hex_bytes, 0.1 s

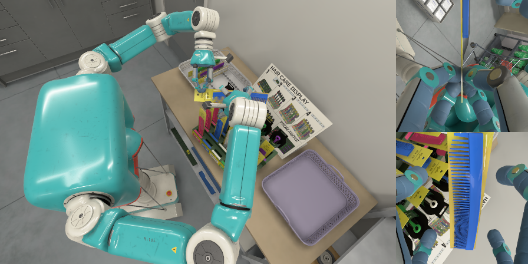R 134 512 384, 6 71 71, 71 -52 47, 88, tips 0 -50 123, 50 0 123, 0 51 123, -50 0 123. L 32 528 443, -2 71 -71, 70 -50 -52, 0, tips 0 6 121, 6 0 122, 0 -6 122, -6 0 122. Base. Camera 981, 3 89 46, 100 -4 0

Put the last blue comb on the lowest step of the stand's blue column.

81581F87D7F07F78434D7800800800800800800800800800800800800800800800800800800FFF800800800800800800800800800800800800800800800
